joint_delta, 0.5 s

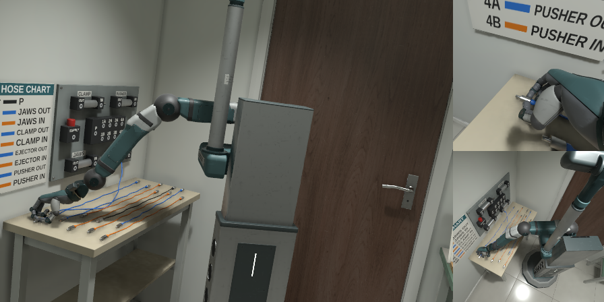R joints -92 82 66 -18 42, 4 728 -3, -41 32 -85, 51 86 7, 1, tips 18 34 106, 19 57 107, 7 43 70. Torso joints 746. Base. Camera -1550 427 602, 97 -19 -18, -17 -97 15

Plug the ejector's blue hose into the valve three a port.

R500501499500500499t500508496i501492496m499493502
